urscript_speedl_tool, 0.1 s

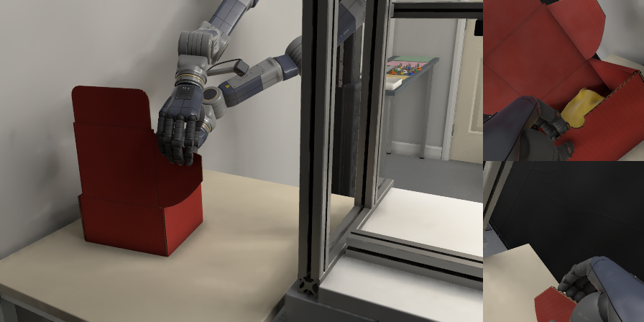R -110 312 906, -5 99 -13, -14 -13 -98, 39, tips 15 19 124, 21 74 125, 4 74 125, -12 75 122, -27 77 109. L -178 447 1110, -15 94 -30, 44 34 83, 0, tips 17 -42 123, 23 -55 125, 3 -55 124, -13 -54 122, -27 -57 108. Base. Camera 549, -1 34 94, 100 3 0

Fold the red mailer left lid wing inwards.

speedl(in_tool([0.002, -0.024, 0.026, -0.04, 0.00, -0.09]), a=5) # right
rq_move(149) # right
set_thumb([0.000, 0.000, 0.000]) # right
set_index([0.000, 0.000, 0.000]) # right
set_middle([0.000, 0.000, 0.000]) # right
set_ring([0.000, 0.000, 0.000]) # right
set_little([0.000, 0.000, 0.000]) # right
speedl(in_tool([0.000, 0.000, 0.000, 0.00, 0.00, 0.00]), a=5) # left
rq_move(255) # left
set_thumb([0.000, 0.000, 0.000]) # left
set_index([0.000, 0.000, 0.000]) # left
set_middle([0.000, 0.000, 0.000]) # left
set_ring([0.000, 0.000, 0.000]) # left
set_little([0.000, 0.000, 0.000]) # left
set_base([0.000, 0.000, 0.00])
